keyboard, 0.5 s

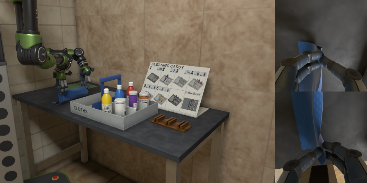R -498 406 1463, 0 100 0, 78 0 -63, 0, tips 0 -5 146, 12 11 147, -12 10 147. L -368 409 1618, -1 100 0, 78 0 -63, 0, tips 0 5 143, 12 -7 145, -12 -7 145. Base. Camera 489, 0 26 96, 100 0 0

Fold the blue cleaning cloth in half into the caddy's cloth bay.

R> d19 f29 s16 L> d20 f28 s15
